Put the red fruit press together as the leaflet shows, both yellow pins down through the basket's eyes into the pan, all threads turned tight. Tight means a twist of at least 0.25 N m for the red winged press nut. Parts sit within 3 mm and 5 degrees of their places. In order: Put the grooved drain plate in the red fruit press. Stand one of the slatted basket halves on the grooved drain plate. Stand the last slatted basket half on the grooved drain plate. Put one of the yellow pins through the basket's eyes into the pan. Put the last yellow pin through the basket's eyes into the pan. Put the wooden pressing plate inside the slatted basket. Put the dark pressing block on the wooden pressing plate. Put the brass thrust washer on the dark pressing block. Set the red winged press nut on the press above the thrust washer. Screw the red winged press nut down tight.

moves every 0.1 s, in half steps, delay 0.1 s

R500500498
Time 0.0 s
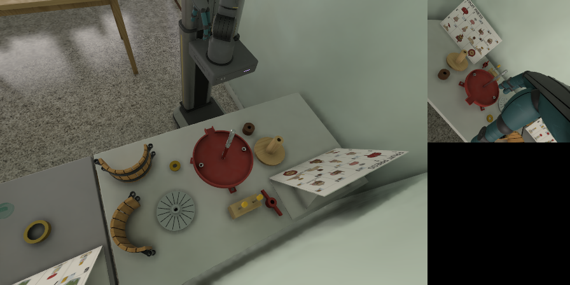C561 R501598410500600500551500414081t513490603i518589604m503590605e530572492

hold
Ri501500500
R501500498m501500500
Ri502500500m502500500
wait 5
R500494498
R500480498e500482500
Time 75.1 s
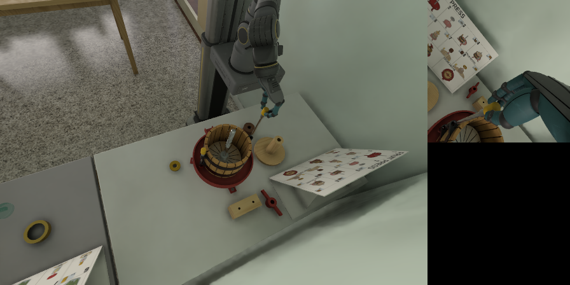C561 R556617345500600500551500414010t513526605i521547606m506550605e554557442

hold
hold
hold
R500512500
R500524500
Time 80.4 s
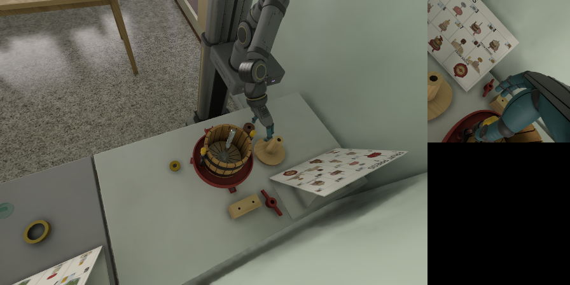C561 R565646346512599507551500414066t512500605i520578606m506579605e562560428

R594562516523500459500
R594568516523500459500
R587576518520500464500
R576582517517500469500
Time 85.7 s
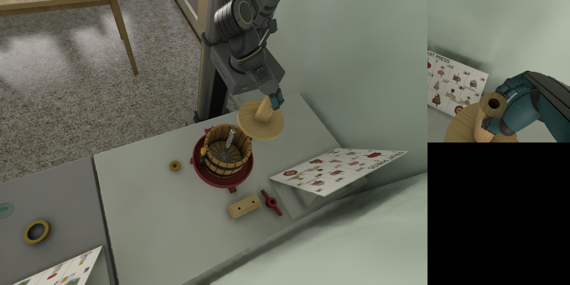C561 R548596339547587518535500406033t512515604i520560605m504561605e555564418

R404502468500506500500
R435522479
R469534489
R493528498
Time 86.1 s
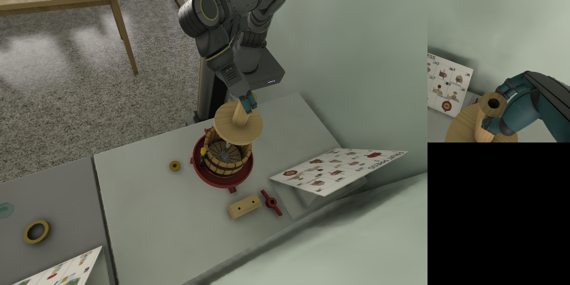C561 R533596334547587516532500405033t512515604i520560605m504561605e549570410

hold
hold
hold
R500508500
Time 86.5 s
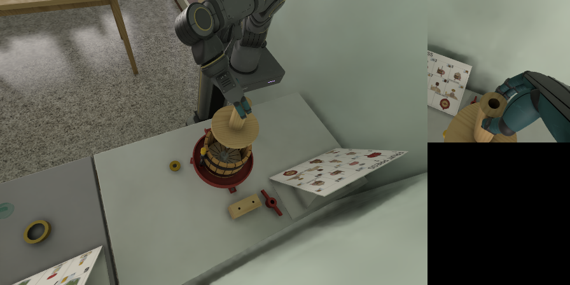C561 R532600334547587516532500405033t512515604i520560605m504561605e549570410

R500518500
R500528500
R500528500
R502528500
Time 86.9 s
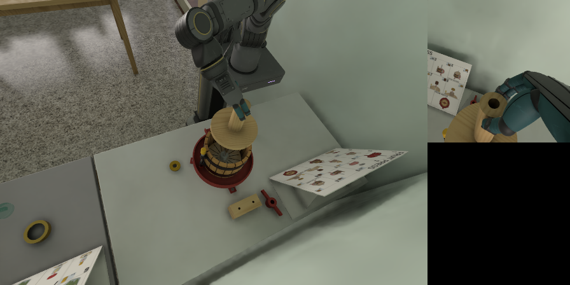C561 R532604334548586516532500405033t512515604i520560605m504561605e549570410

R502530500
R502534500
R500542500
R500558500
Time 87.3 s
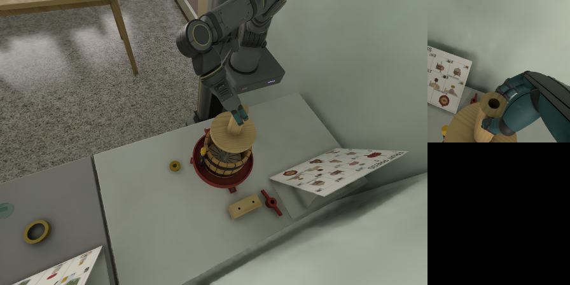C561 R532610334548587516532500405033t512515604i520560605m504561605e550570410

R500574500e509510487
R500588500
R500592500
R500594500
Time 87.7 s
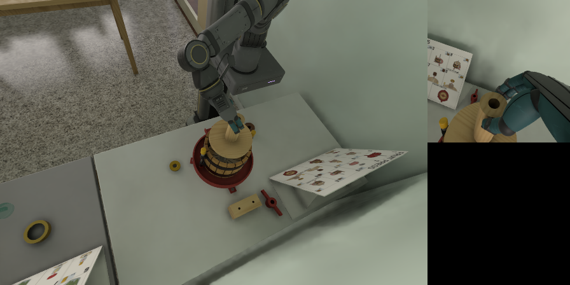C561 R532623334548586516532500405033t512515604i520560605m504561605e551572407

R500592500
R498592500
R500586498
R498572500
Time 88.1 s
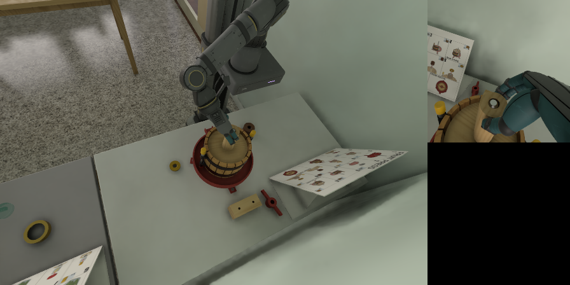C561 R533640334548586516532500405033t512515604i520560605m504561605e550576403

R500554500
R500540500e503516485
R500528500
R500516500
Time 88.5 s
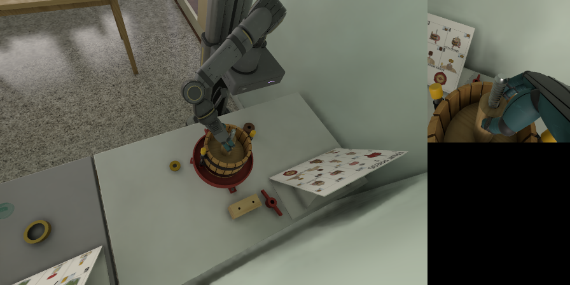C561 R532649334548587516532500405033t512515604i520560605m504561605e550578401

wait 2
R500500500t502517497i499491498m501491498
Rt501506499i500497499m500497499
Rt500499500i500501500m500501500
Rt500499500i500501500m499502500
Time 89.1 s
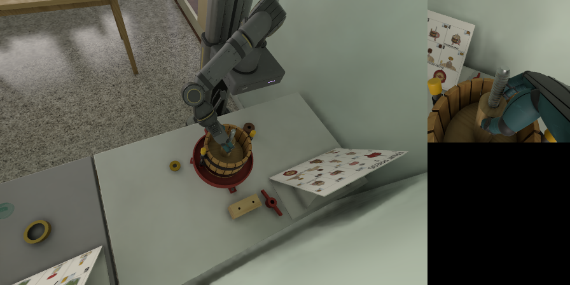C561 R532651334547587516532500405035t512514604i520561605m505561605e550579400

Rt500499500i500502500m500502500
Rt500498500i500502500m500503500
Rt500495500i500506500m500506500
Rt500491500i500511500m500511500
Rt500487500i500515500m500515500
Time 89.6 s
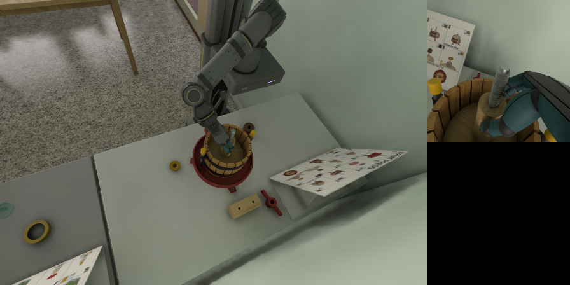C561 R532651334547587516532500405047t512508604i520568605m504568605e550579400

Rt501485500i500517500m501517500
Rm501513500
hold
Ri500502500
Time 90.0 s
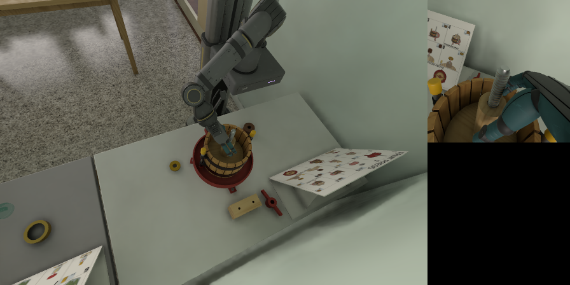C561 R532651334547587516532500405078t513494604i520585605m505584605e550579400

hold
hold
hold
R500496498
R495478497
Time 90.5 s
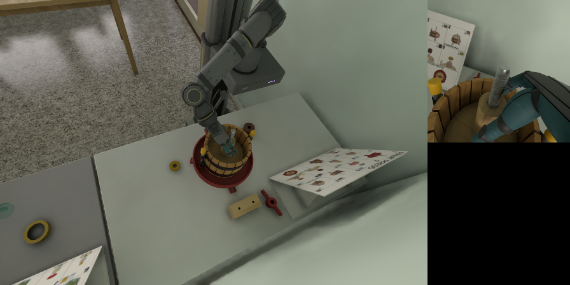C561 R532651334547587516532500405080t513493604i520586605m505586605e550579400

R495458497
R518442508498496500500
R553440522500490500500
R588454541500486500500
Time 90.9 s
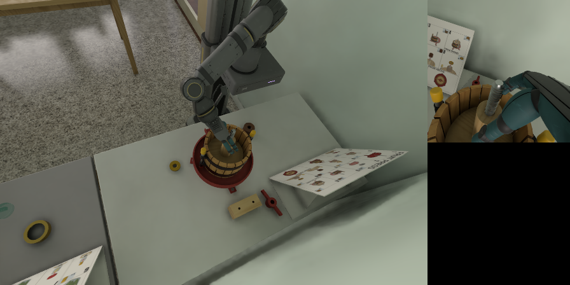C561 R533644334547587516533500406080t513493604i520586605m505586605e550577402

R607470552500482500500
R609484568500482500500
R602488582500480500500
R584490601502480500500
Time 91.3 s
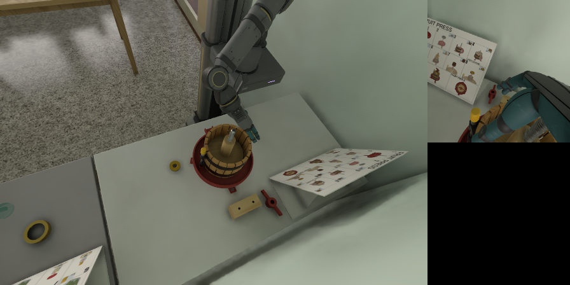C561 R553639346545587521543499410080t513493604i520586605m505586605e558565417

R562492615502480500500
R540508622502480500500
R525530620502480500500
R516564601502480500500
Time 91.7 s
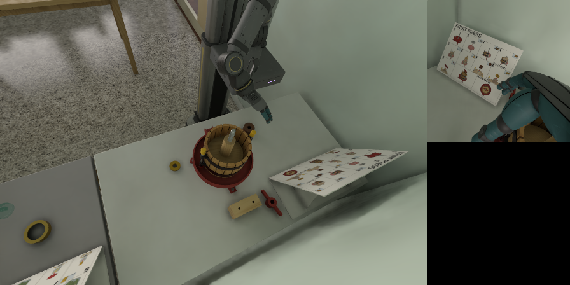C561 R562640367542587526553499415080t513493604i520586605m505586605e556558434

R512594577502482500500
R510618549502484500500e525524424
R509628531502488500500e532540394
R508634517500490502500e532558377
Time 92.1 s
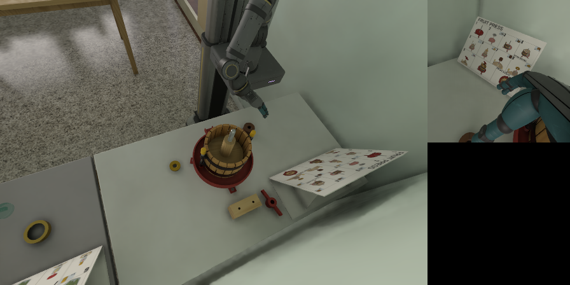C561 R564658378540586531562500421080t513493604i520586605m505586605e558561425

R507634511500490502500
R506632507500490500500
R505624505500492500500
R507600504498494500500
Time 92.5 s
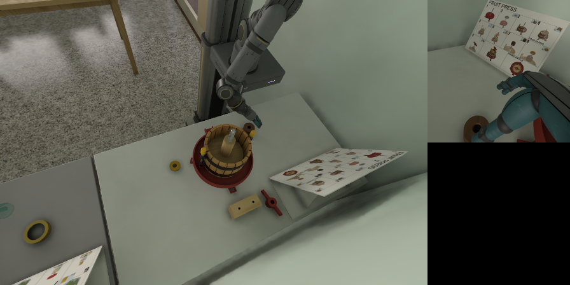C561 R566681380538586534566500425080t513493604i520586605m505586605e561575404

R505572503
R502540501
hold
R500504500500500500500
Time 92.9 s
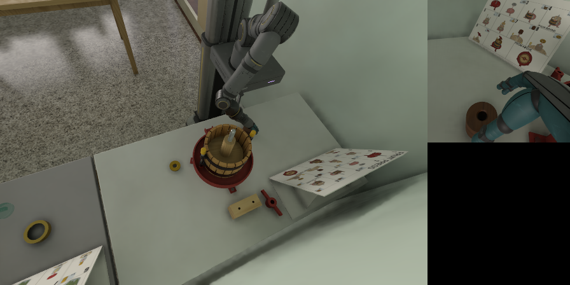C561 R566691380537587533567500426080t513493604i520586605m505586605e560582398

hold
hold
R502512501t500503500i500499500m500498500
R505526505t500505500i500497500m500495500
R508540506t500505500i500497500
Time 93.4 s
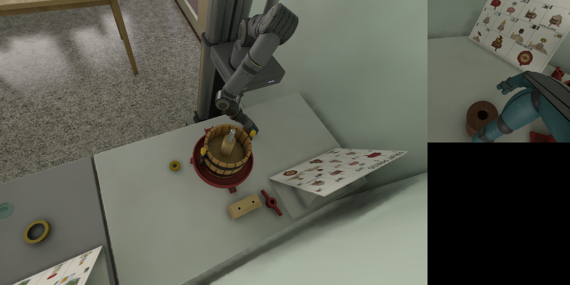C561 R567693381537587534567500426075t513496605i520584606m505584605e560583396

R510546508t500504500i500496500m500495500
R510544508t500505500i500496500m500495500
R508536508500500502500t500505500i500496500m500495500
R505522505t500505500i500497500m500495500
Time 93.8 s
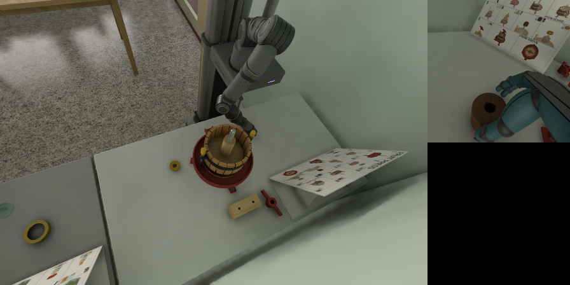C561 R568701382537587534568500426064t513502605i520579606m505578605e559589393

Rt500505500i500497500m500495500
Rt500505500i500497500m500495500
Rt500504500i500497500m500495500
Rt500504500i500497500m500495500
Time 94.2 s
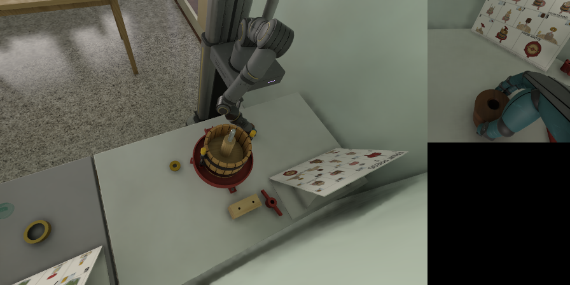C561 R569702382536587534568500426054t513507605i520575606m505572605e559590392

Rt500499500i500497500m500499500
Ri500497500
Ri500497500m500501500
Ri500497500
Ri500496500
hold
R500496498t500503500i500500499m500498500e506502501
R500480500t500512500i500497500m500494499
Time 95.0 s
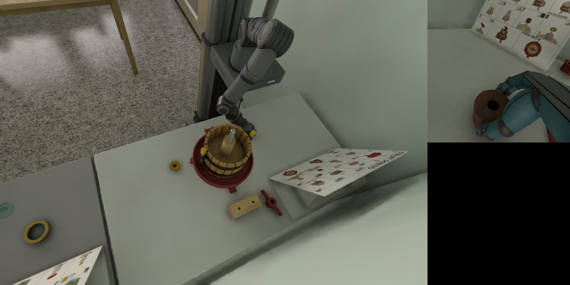C561 R569702382536587534568500426053t513505605i520570606m505572606e560590392

R500458500t501520498i499493499m500491498
R500428500500502500500t501521497i499490499m500490498
R500402498t501521497i499488499m500489498
R497384497502504500500i499488499m500488498
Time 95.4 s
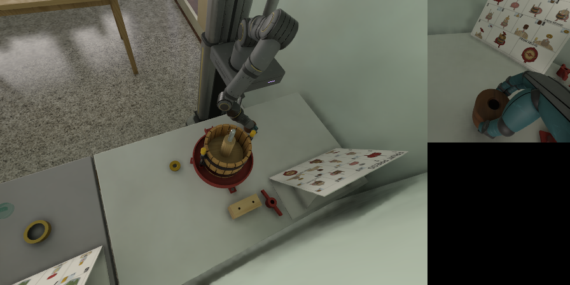C561 R569691382536587533567500426049t513509605i520570605m505570605e561581399

R494376493501504498500
R489376488501506498500m500489498
R483376479
R476380469500506500500
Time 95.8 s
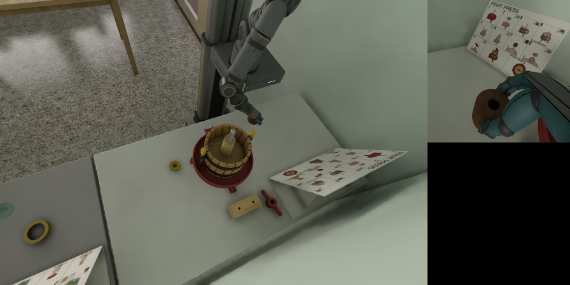C561 R567670380538587532565500424048t513509605i520569605m505569605e560566415

R469384458500506500500
R463390449500506500500
R457396440502506500500
R451404434502508500500
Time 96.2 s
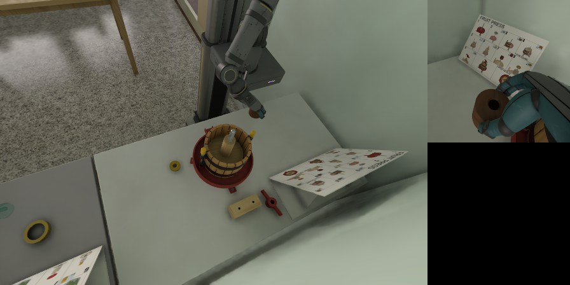C561 R562652374539587531562500422048t513509605i520569605m505569605e558561425

R447412426500508500500e502508481
R444420421500508500500
R441426416500508500500
R438428414500508498500
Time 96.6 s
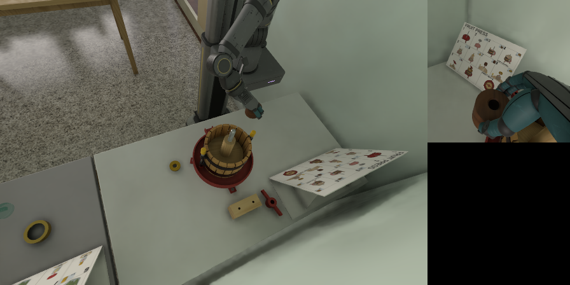C561 R551635359540587529558501418048t513509605i520569605m505569605e557563422

R436430414500508498500
R438430414500508498500
R438434414500510500500
R441452417498510500500
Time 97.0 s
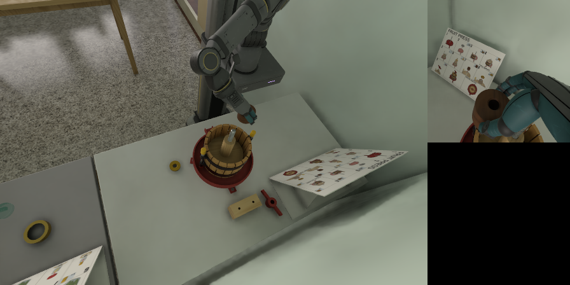C561 R540623344542586528554501416048t513509605i520569605m505569605e553569411

R447474426498508500500t502521497
R463506449
R481526472
R494528491
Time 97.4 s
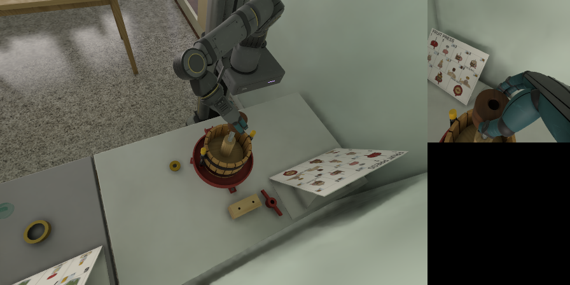C561 R533621334543587526551501414048t513509605i520569605m505569605e547577403

hold
hold
hold
R502508500
